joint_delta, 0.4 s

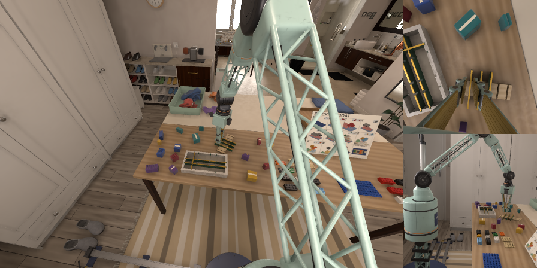R joints -13 46 103 1 31 -52, 787 184 74, -1 1 -100, 90 -43 -1, 18. Torso joints 147. Base. Camera 63 221 783, 73 10 -67, 13 -99 0

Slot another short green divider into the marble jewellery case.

R501501501493494489500 B500500500
